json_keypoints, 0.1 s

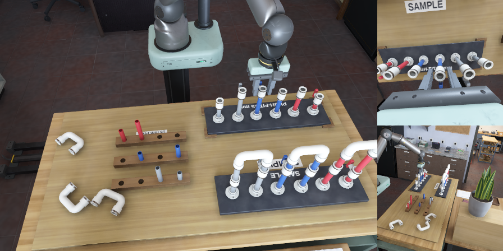R 473 276 153, 0 0 -100, 1 -100 0, 35. Base. Camera 1077 13 803, -60 2 -80, 8 100 -4
{"arm": {"points": [472.7, 275.8, 272.5, 472.5, 303.2, 152.5, 473.0, 248.0, 152.6]}, "base": [0.0, 0.0, 0.000]}

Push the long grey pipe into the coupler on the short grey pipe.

{"arm": {"points": [472.9, 275.9, 275.5, 472.5, 303.2, 155.5, 473.1, 248.0, 155.6]}, "base": [0.0, -0.1, 0.000]}
